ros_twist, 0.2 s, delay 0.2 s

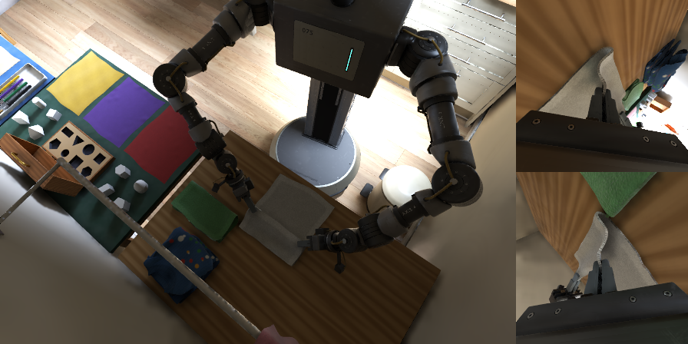R 604 -37 848, 36 64 -67, -52 -46 -72, 3. L 639 175 849, 26 -64 -72, 46 -58 68, 3. Base. Camera 819 195 1949, -29 -24 -93, -47 88 -8

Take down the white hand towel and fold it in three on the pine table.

right_twist: {linear: {x: -0.055, y: 0.011, z: -0.060}, angular: {x: -0.01, y: -0.08, z: 0.00}}
right_gripper: {position: 0.003}
left_twist: {linear: {x: -0.059, y: 0.008, z: -0.066}, angular: {x: -0.01, y: -0.08, z: 0.00}}
left_gripper: {position: 0.003}
cmd_vel: {linear: {x: 0.000, y: 0.000}, angular: {z: 0.00}}
